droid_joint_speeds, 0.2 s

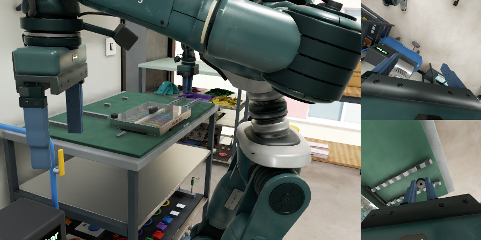R joints 92 114 -111 89 -91 70 12, 188 -657 913, 0 -1 -100, -60 -80 1, 22. L joints 18 86 -3 105 90 -105 16, 360 478 1089, 0 0 -100, 0 100 0, 110. Torso joints 459. Base. Camera 203 885 1251, 1 -95 -30, -100 -2 4

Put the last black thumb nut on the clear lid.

[-0.11, 0.16, 0.27, 0.36, -0.06, 0.16, -0.73, 1.00, 0.01, -0.01, -0.01, 0.00, -0.01, -0.01, 0.00, 0.00, 0.000, 0.000, 0.000, 0.00]
